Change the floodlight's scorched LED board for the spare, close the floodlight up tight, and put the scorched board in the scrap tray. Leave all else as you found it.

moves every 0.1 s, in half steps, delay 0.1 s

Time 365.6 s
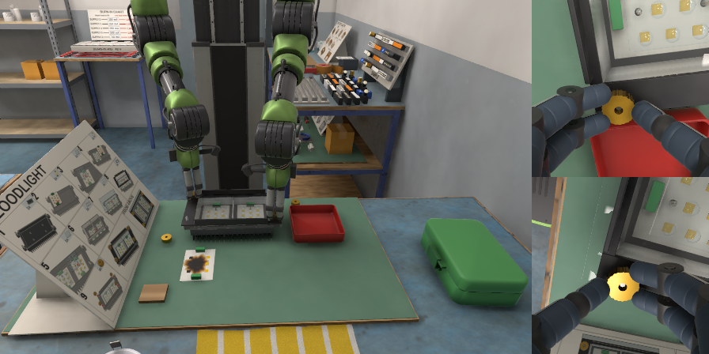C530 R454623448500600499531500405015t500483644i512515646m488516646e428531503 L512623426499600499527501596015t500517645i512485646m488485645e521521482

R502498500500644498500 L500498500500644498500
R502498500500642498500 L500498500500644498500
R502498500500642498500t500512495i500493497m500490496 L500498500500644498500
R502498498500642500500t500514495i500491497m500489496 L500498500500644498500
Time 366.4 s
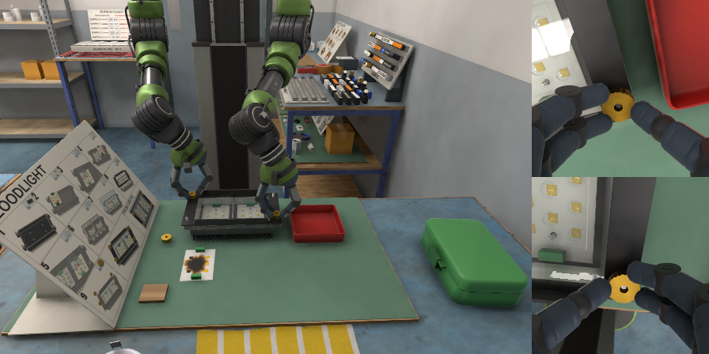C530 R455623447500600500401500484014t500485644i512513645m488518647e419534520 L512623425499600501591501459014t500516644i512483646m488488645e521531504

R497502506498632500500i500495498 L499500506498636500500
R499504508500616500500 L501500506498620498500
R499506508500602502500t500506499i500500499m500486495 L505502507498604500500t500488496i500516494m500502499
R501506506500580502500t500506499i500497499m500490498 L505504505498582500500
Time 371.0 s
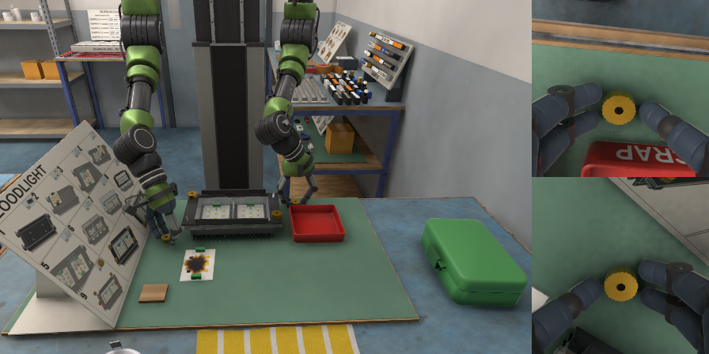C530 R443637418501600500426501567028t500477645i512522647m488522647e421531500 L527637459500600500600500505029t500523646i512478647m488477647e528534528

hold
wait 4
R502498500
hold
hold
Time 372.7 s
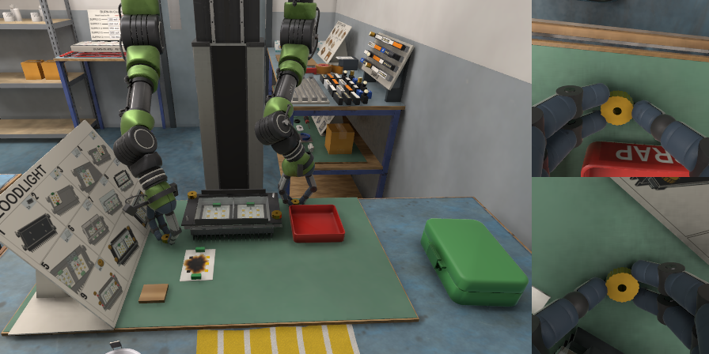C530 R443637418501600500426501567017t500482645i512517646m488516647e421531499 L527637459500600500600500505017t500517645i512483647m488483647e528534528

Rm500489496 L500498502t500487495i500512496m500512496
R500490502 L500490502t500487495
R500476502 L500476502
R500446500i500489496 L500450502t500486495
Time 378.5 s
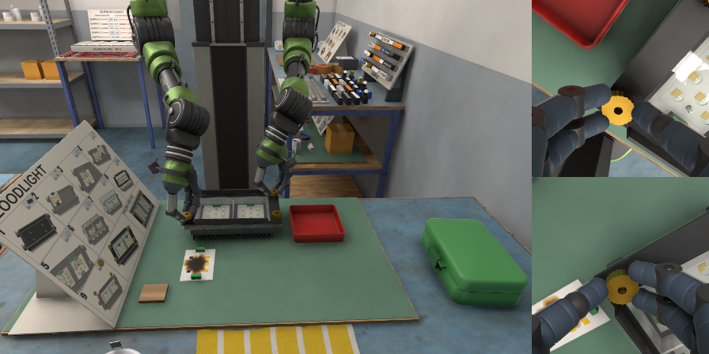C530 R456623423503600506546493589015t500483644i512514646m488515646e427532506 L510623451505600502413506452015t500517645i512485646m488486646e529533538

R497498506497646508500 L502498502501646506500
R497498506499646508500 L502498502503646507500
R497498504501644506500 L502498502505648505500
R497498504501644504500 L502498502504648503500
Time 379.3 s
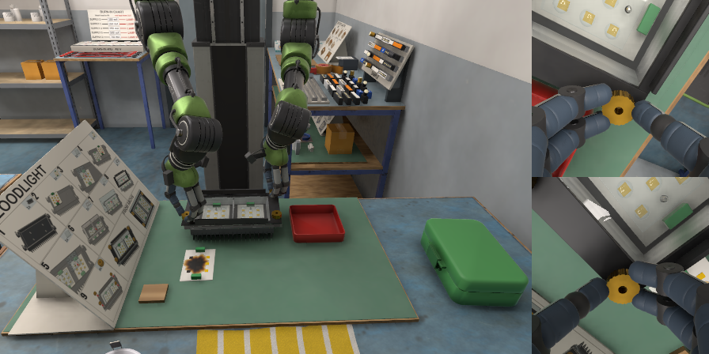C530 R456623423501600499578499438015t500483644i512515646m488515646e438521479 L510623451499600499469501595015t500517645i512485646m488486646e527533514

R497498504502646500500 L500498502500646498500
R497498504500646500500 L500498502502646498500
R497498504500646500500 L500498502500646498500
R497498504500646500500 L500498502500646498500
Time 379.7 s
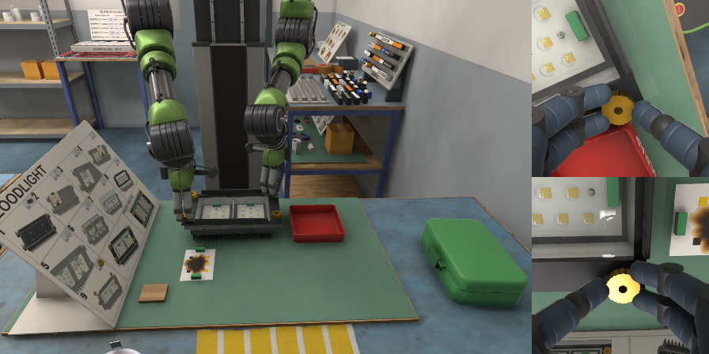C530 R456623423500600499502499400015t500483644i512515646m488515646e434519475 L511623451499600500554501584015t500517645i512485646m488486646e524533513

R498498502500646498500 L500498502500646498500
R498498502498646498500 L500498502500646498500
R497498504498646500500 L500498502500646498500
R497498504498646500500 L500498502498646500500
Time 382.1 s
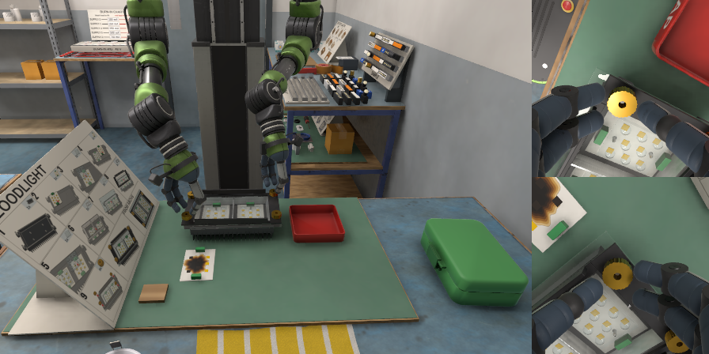C530 R456619424499600501409498542022t500478645i512519646m488517646e421533510 L511619451500600501552501414025t500522646i512480646m488480646e534533541

R502498500500360498500i500502500 L500498500500358498500
R500496502500358498500 L500498502500358498500
R500496502502358500500m500501500 L497498504502358498500
R499496504502358500500 L499498504502358500500
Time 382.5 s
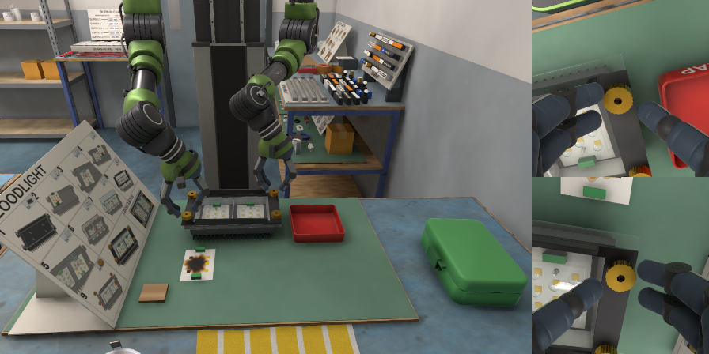C530 R456619423500600499409499460025t500478645i512521646m488520646e424530497 L511619451500600500598500482026t500522645i512479646m488479647e529534529

R499498504502358500500 L499498504502358500500
R499498504502358500500 L499498504502358500500
R500498502502358502500 L500500502502358500500
R500496502500358502500 L500502502502358502500
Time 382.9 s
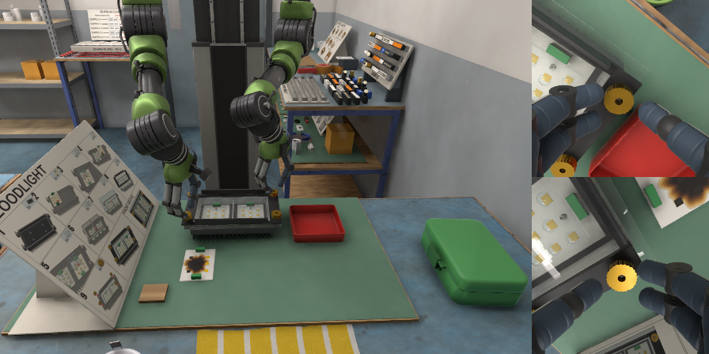C530 R456619423501600499471499404026t500478645i512521646m488521646e429524482 L510619451500600500577500564026t500522645i512479646m488479647e525533518

R500496502500358502500 L500502502500358502500
R499496504500358500500 L500498502502358500500
R499498504502358500500 L499496504502358500500
R497498504502358502500 L499496504502358500500
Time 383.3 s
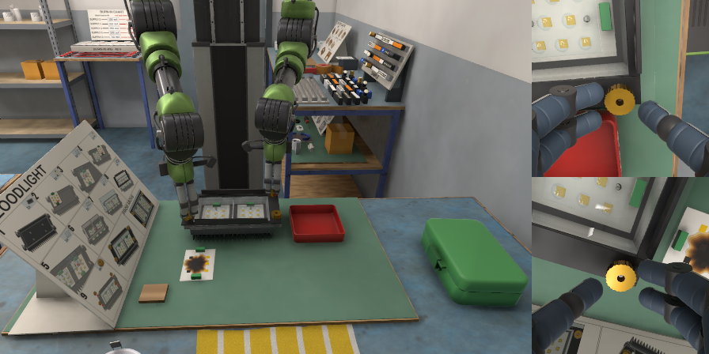C530 R456619423501600499554499416026t500478645i512521646m488521646e435521479 L510619451500600499502501600026t500522645i512479646m488479647e525533513

R498498502500358502500 L499496504500358500500
R498498502500358502500 L500498502500358500500
R500498502500358500500 L500498502500358500500
R500498502500358500500 L498498502500358502500
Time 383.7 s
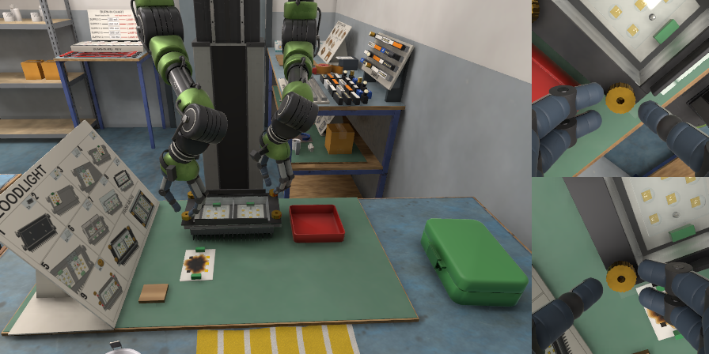C530 R456619423501600500599499487026t500478645i512521646m488521646e436525488 L510619451500600500425501566026t500522645i512479646m488479647e528534520

R498500502498358500500 L498498502500358502500
R498500502498358500500 L498498502500358502500
R500500502498358500500 L500500502498358500500
R500500502498364500500 L500500502498364500500
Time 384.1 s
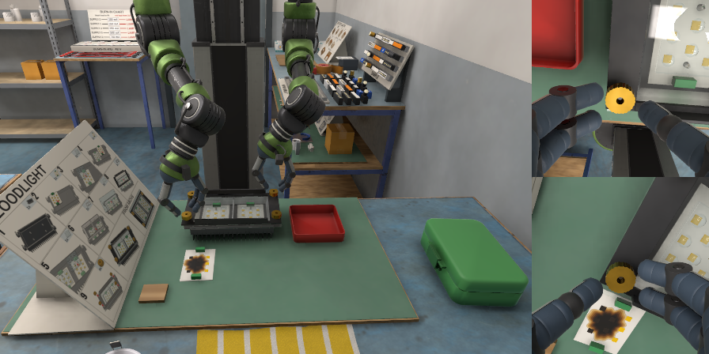C530 R456619423500600502574499567026t500478645i512521646m488521646e430531502 L510619451500600501401500485026t500522645i512479646m488479647e529534533

R500502502498376498500 L500502502498376500500
R500504500498388498500 L500504500498390500500
R500510498496418497500 L500512500496420499500
R498520498 L498520500496456499500
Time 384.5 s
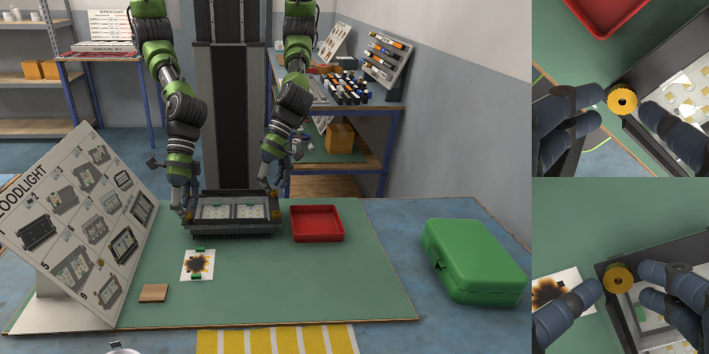C530 R456620423499600502509498600026t500478645i512521646m488521646e424533512 L510620451500600501437501422026t500522645i512479646m488479647e530533544

R498520502498484500500 L500520502
R500512502 L500512502
hold
hold
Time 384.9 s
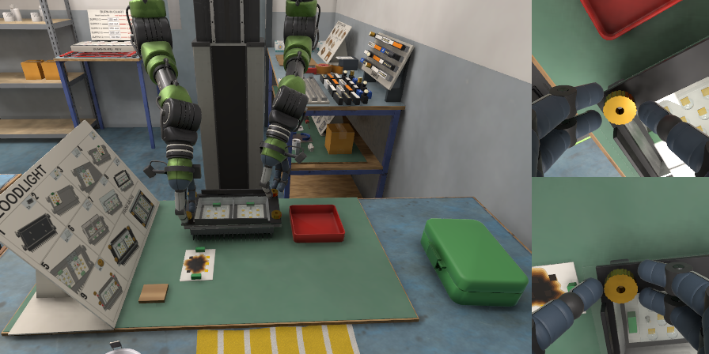C530 R456623423499600501496499600026t500478645i512521646m488521646e423533513 L510623451500600500447500415026t500522645i512479646m488479647e531532544

hold
Rt500504500i500496500m500496500 Lt500495500i500505500m500505500
hold
Ri500496500m500496500 Lt500495500m500505500
Rt500499500i500496500m500496500 L500500502t500498499i500500499m500501500
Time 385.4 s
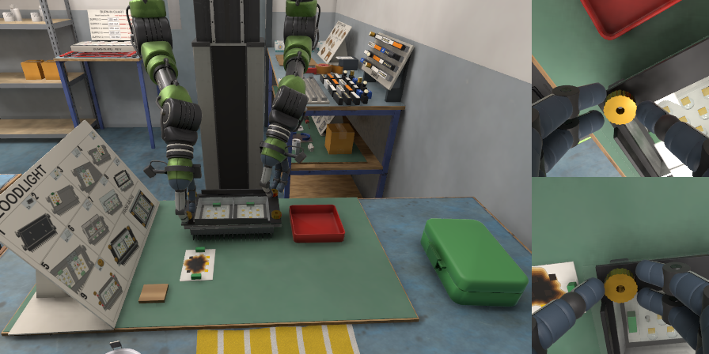C530 R456623423500600500496500600021t500480645i512519646m488519646e423533513 L510623451500600499447500415021t500520646i512482646m488482647e531532544

Rt500502499i500499499m500499499 Lt500494497i500503498m500503498
Rt500508497i500495498m500495498 Lt500488495i500507497m500508497
Rm500496498 Lt500484494i500510497m500511496
Rt500507498i500497499m500497499 Lt500485494
R499498504500510500500t500507498i500497499m500496499 L501498504500510500500i500509497
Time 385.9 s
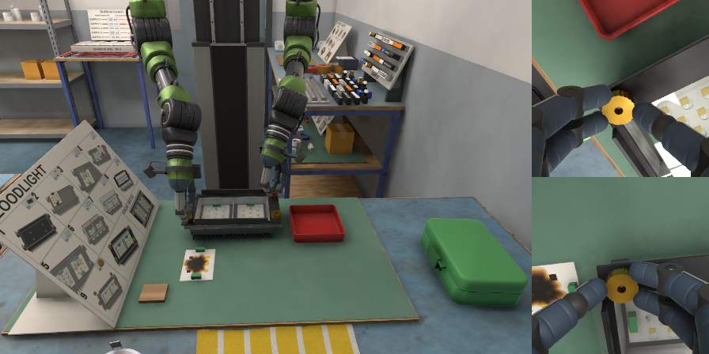C530 R456623423500600500496499600017t500482644i512515645m488516646e423533513 L510623450500600499447500415016t500517645i512485645m488484646e531533544

R499498504500540500500t500509497i500495498m500494498 L501500504500540500500
R499500504500572500500m500493498 L501500504500572500500
R499500504500598500500t500512496i500494498m500492498 L499500504500598500500
R499500504500620500500t500513495i500493498m500491497 L499498504500620500500
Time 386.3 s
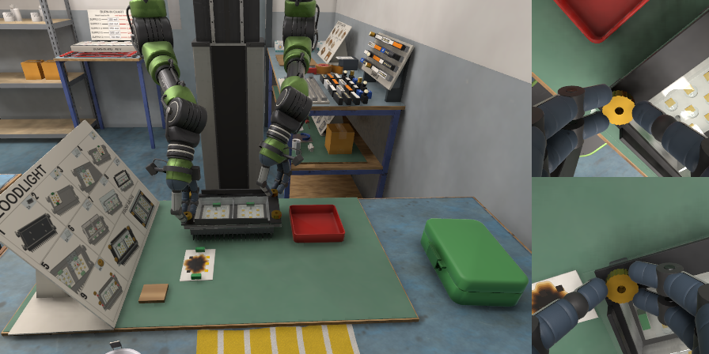C530 R456623423500600501523499597016t500482645i512515645m488516646e424533511 L510623451501600500426500432015t500517645i512485645m488485646e530533543

R500498502500636502500t500514495i500493498 L501498504500636500500
R500498502500644502500 L501498504502644502500
R500498502500646502500 L502498502502646502500
R499498504500646502500i500492497 L502498502502646502500
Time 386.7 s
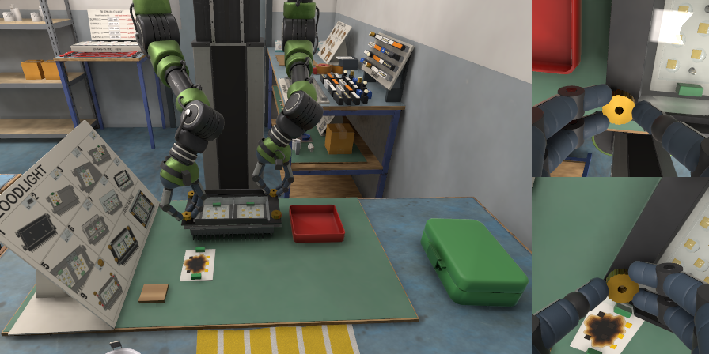C530 R456623423502600500586498551015t500483644i512515645m488516646e430531502 L510623451501600499400501506015t500517645i512485645m488485646e529534532

R499498504502648502500 L502498502502648500500
R499498504502648502500 L502498502502648500500
R500498502502648502500 L502498502502648498500
R500498502504646501500 L502498502502646498500
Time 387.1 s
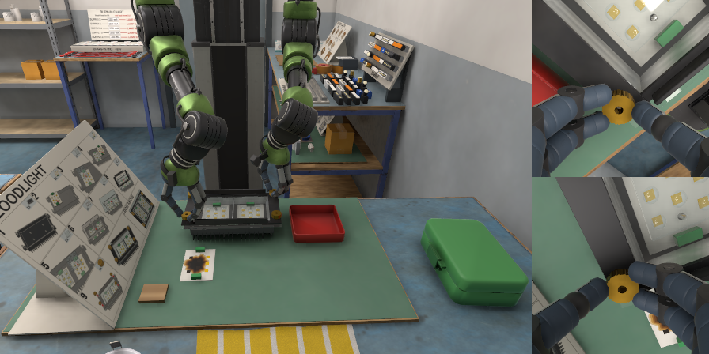C530 R456623423501600499594498465015t500483644i512515645m488516646e437524486 L510623451499600498442501581015t500517644i512485645m488485646e528533518

R500498502502646500500 L502498502502646498500
R499498504502646500500 L502498502502646498500
R499498504502648500500 L502498502502646498500
R500498502502648498500 L502498502502646498500i500510496
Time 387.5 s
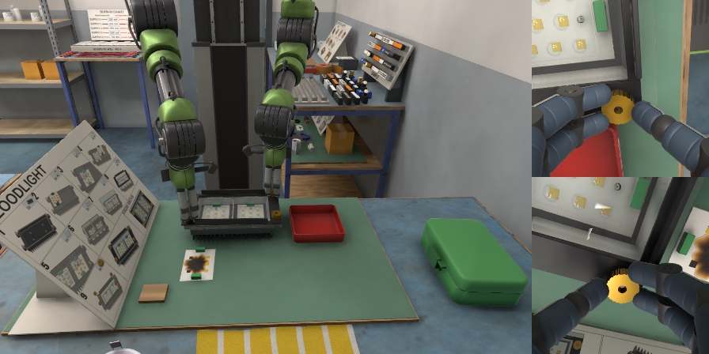C530 R456623423500600499533499406015t500483644i512514645m488516646e437518475 L510623451499600499526501597015t500517644i512485645m488485646e525532512

R500498502500648498500 L502498502500646498500
R500498502500648498500 L500498502500646498500
R500498502500648498500 L500498502500646498500
R500498502500648498500 L500498502500646498500
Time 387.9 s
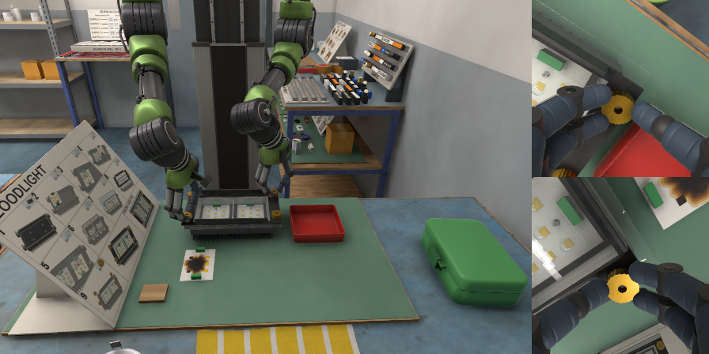C530 R456623423499600499447499415015t500483644i512515645m488516646e430523480 L511623451499600500591501541015t500517644i512485645m488485646e524533517

R500498502500646498500 L500500502500646500500
R500498502498646498500 L500500502498646500500
R498498502498648498500 L500500502498646500500
R497498504498648500500 L499498504498646500500
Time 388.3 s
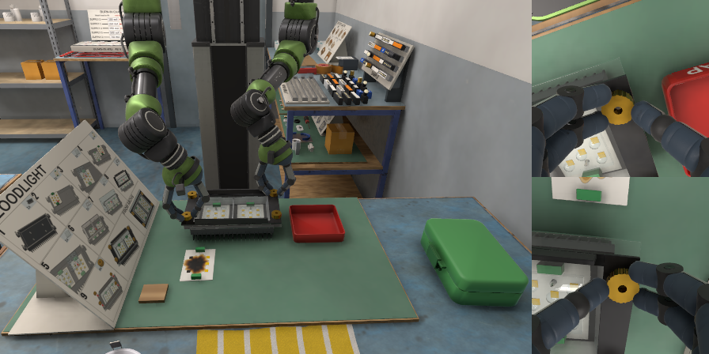C530 R456623423499600500401499486015t500483644i512515645m488516646e424529495 L511623451500600501589501455015t500517644i512485645m488484646e529534528

R497498504498640500500 L499498504498638500500
R499498504498622500500 L499498504498620502500
R497500504496604499500 L499500504498602502500
R498500502496590499500 L499500504498586502500
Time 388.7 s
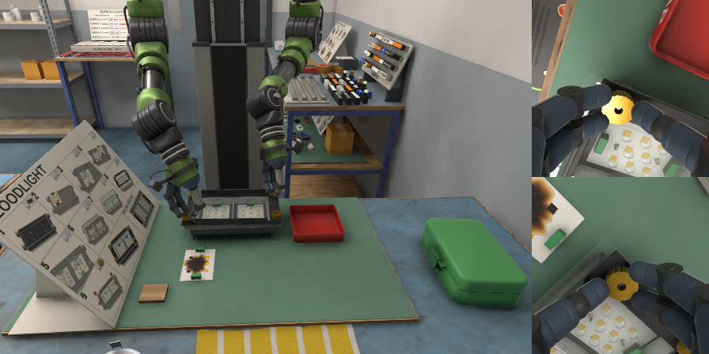C530 R456623423499600501422498562015t500483644i512515645m488515646e422533509 L510623450501600501529501404015t500517644i512485645m488485646e533533540

R498500502498560500500 L500500502498558502500
R499498504498532500500
Lt500487495i500511496m500510496
hold
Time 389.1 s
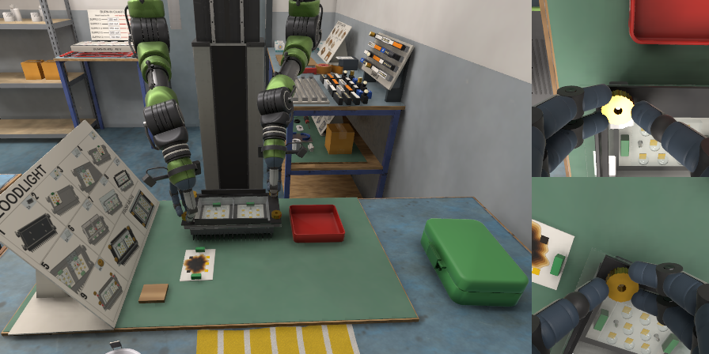C530 R456623423500600501447499585015t500483645i512515645m488515646e422533513 L510623450501600499496500400015t500517644i512485645m488484646e533532544

hold
R499496504t500510497i500493498m500494498 L499494504t500490497i500508497m500508497
R499490504500496500500t500503499i500498499m500498499 L499490504502496502500t500497499i500503499m500503499
R499484504500484500500t500499500i500501500m500501500 L499484504502484502500t500501500i500499500m500499500
R499478504500466500500t500498500i500502500m500502500 L499478504502464500500t500502500i500498500m500498500
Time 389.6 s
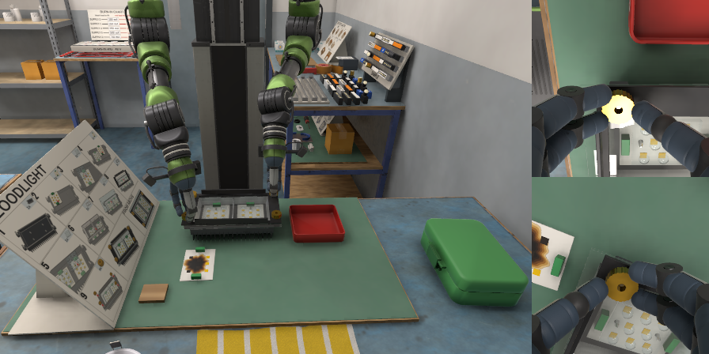C530 R456623423500600501447499585016t500482645i512515646m488515646e421533513 L510622451501600500496500400016t500518645i512485645m488484646e533532544

R499478504500438500500t500498500i500503500m500503500 L499480504500436500500t500503500i500496500m500497500
R500484502500414500500i500504500m500504500 L500486502500412500500t500503501i500496501m500496501
R500492500500392498500t500498500m500504500 L500492500498392500500t500503500i500496501m500496500
R500496498500376498500t500498500i500503501m500503501 L500496498500376500500t500503500i500497501m500497500
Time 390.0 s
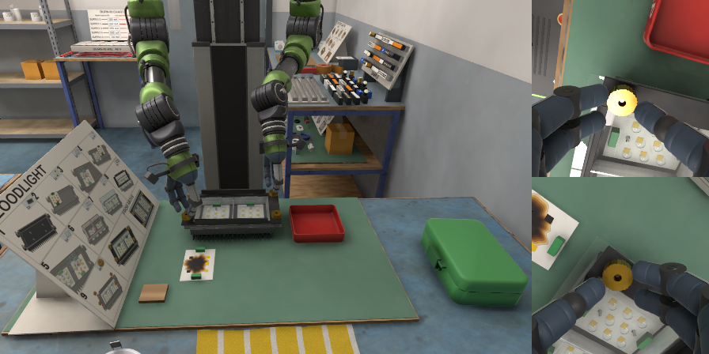C530 R456619424499600501423498564021t500480645i512518646m488518646e421533512 L510619451500600501528501404021t500520645i512482645m488482646e534533543

R500498498498364498500m500502501 L500498498498366500500t500502500m500498500
R500496500498360498500i500502501 L500498500500360498500t500501501
R500496502500358498500 L500498502500358498500
R499496504502358500500 L499498504502358500500i500499500
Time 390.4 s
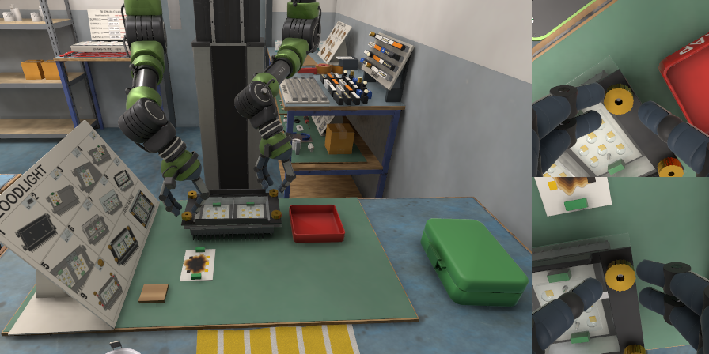C530 R456619423499600499400499491026t500478645i512520646m488521647e423531501 L511619451500600500588500452026t500522645i512480646m488479646e531534533

R500498502502358500500 L499498504502358500500
R499498504502358500500 L499498504502358500500
R500498502502358500500 L499498504502358500500
R499498504502358502500 L499500504502358500500
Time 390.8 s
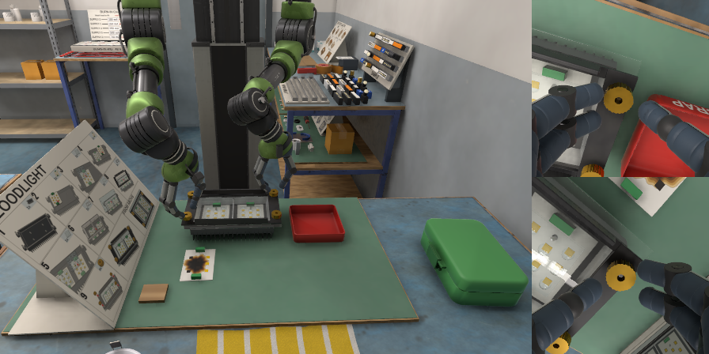C530 R456619423500600499442499418026t500478645i512521647m488521647e427526485 L510619451500600499594500535026t500522646i512479646m488479646e525534520

R499498504500358502500 L500500502500358502500
R499498504500358502500 L500500502500358502500
R499496504502358502500 L500498502502358500500
R500496502502358502500 L499496504502358500500
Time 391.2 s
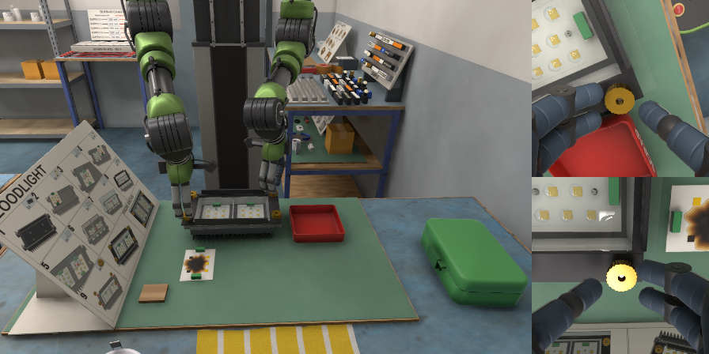C530 R456619423501600499525499403026t500478645i512521647m488521647e434521478 L510619451499600499534501594027t500522646i512479646m488479646e525533514

R500498502500358500500 L500496502502358500500
R498498502500358500500 L499498504502358502500
R498498502500358502500 L500498502500358502500
R498498502500358502500 L497500504500358502500
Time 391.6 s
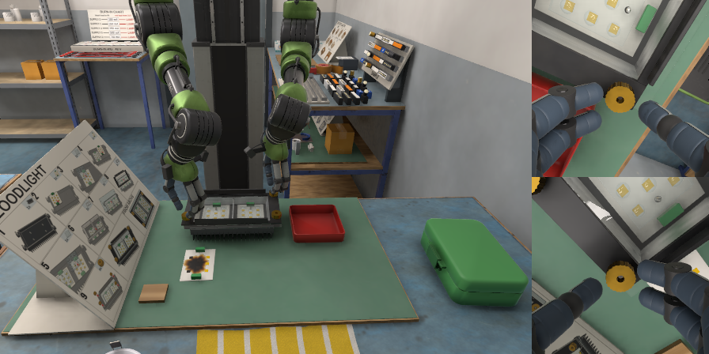C530 R456619423501600500590499456026t500478645i512521647m488521647e437524485 L510619451500600499450500587027t500522646i512479646m488479646e527533517

R498498502500358502500 L498498502500358500500
R498500502498358500500 L498498502500358500500
R500500502498358500500 L500498502500358500500
R500500502498358500500 L500500502498358500500
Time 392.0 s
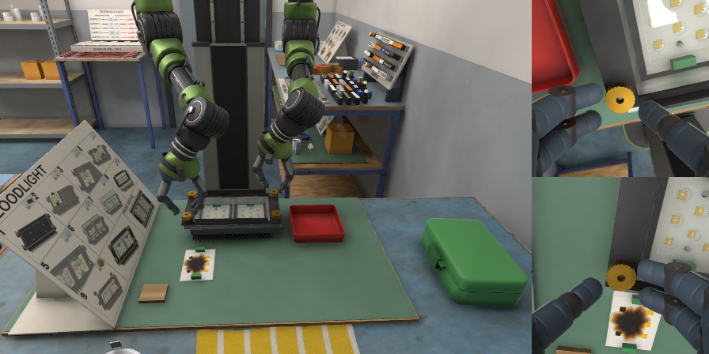C530 R456619423501600501592499540026t500478645i512521647m488521647e432530499 L510619451500600500402500518027t500522646i512479646m488479646e529534529

R500498502498364500500 L500500502498364500500
R500502502498376498500 L500502502498376500500
R500504500498388498500 L500504500496388499500
R500512500498420498500 L500512500496420499500
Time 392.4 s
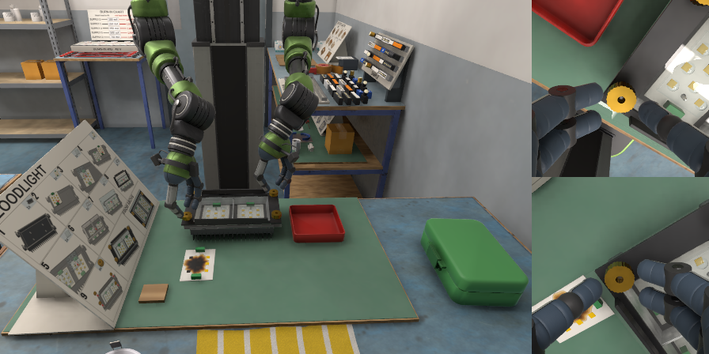C530 R456619423499600502532499595026t500478645i512521647m488521647e425533511 L510619451500600501421501439027t500522646i512479646m488479646e529533542

R498520500496456499500 L498520500496456499500
R498522500498484500500 L498522502
hold
L500504502
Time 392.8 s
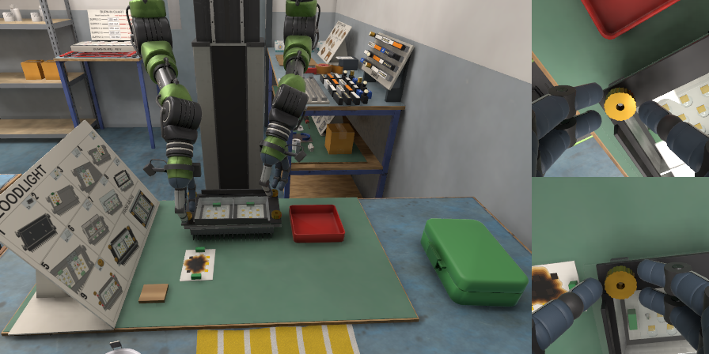C530 R456622423499600500497500600026t500478645i512521647m488521647e423533513 L510622451500600500447500415027t500522646i512479646m488479646e531532544

hold
hold
hold
Rt500501500i500499500m500498500 Lt500498500i500501501m500501501
